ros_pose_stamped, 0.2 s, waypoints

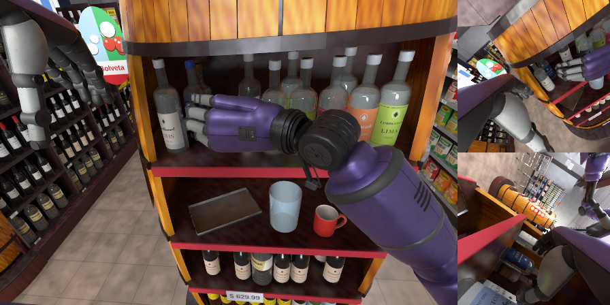R 708 -160 494, 96 26 -12, -26 97 -1, 135, tips 26 1 218, 37 164 219, 7 162 220, -22 162 213, -48 162 189. L 492 110 615, 0 1 -100, -100 -1 0, 168, tips 26 19 216, 37 -182 218, 7 -183 219, -22 -184 213, -49 -181 180. Camera 84 -260 779, 83 13 -54, 11 -99 -8
right_pose: {position: {x: 0.7078, y: -0.1595, z: 0.4937}, orientation: {x: -0.101, y: 0.741, z: 0.085, w: 0.658}}
right_gripper: {position: 0.1354}
right_thumb: {thumb_x: 0.0264, thumb_y: 0.0013, thumb_z: 0.2178}
right_index: {index_x: 0.0372, index_y: 0.1636, index_z: 0.2195}
right_middle: {middle_x: 0.0068, middle_y: 0.1622, middle_z: 0.2199}
right_ring: {ring_x: -0.0215, ring_y: 0.1622, ring_z: 0.2132}
right_little: {little_x: -0.0477, little_y: 0.1625, little_z: 0.1888}
left_pose: {position: {x: 0.4923, y: 0.1102, z: 0.6150}, orientation: {x: -0.710, y: 0.704, z: 0.000, w: 0.003}}
left_gripper: {position: 0.1680}
left_thumb: {thumb_x: 0.0264, thumb_y: 0.0185, thumb_z: 0.2162}
left_index: {index_x: 0.0368, index_y: -0.1824, index_z: 0.2183}
left_middle: {middle_x: 0.0070, middle_y: -0.1830, middle_z: 0.2192}
left_ring: {ring_x: -0.0219, ring_y: -0.1840, ring_z: 0.2127}
left_little: {little_x: -0.0491, little_y: -0.1808, little_z: 0.1800}

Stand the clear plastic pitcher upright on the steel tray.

right_pose: {position: {x: 0.6718, y: -0.1857, z: 0.4693}, orientation: {x: -0.144, y: 0.747, z: 0.121, w: 0.637}}
right_gripper: {position: 0.1434}
right_thumb: {thumb_x: 0.0263, thumb_y: -0.0028, thumb_z: 0.2178}
right_index: {index_x: 0.0372, index_y: 0.1666, index_z: 0.2193}
right_middle: {middle_x: 0.0069, middle_y: 0.1674, middle_z: 0.2192}
right_ring: {ring_x: -0.0215, ring_y: 0.1675, ring_z: 0.2124}
right_little: {little_x: -0.0488, little_y: 0.1686, little_z: 0.1863}
left_pose: {position: {x: 0.4920, y: 0.1097, z: 0.6153}, orientation: {x: -0.710, y: 0.704, z: 0.002, w: 0.004}}
